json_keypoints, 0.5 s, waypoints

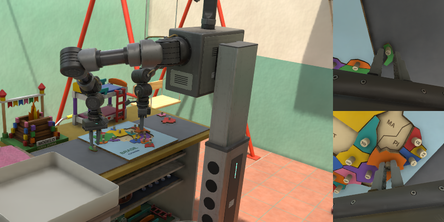R 422 -9 48, 0 0 -100, 69 -72 0, 11. L 418 330 55, 0 0 -100, 35 94 0, 21. Base. Camera -889 1477 798, 58 -75 -31, -78 -63 7
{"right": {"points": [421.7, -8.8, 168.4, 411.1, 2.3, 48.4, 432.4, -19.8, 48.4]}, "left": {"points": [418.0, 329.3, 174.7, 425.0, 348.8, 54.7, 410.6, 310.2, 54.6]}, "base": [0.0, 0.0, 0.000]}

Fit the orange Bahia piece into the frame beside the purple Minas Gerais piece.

{"right": {"points": [422.0, -8.9, 161.3, 415.2, -1.6, 41.3, 429.0, -16.1, 41.3]}, "left": {"points": [417.7, 329.0, 161.9, 424.7, 348.6, 41.9, 410.4, 310.0, 41.9]}, "base": [0.1, 0.0, 0.000]}
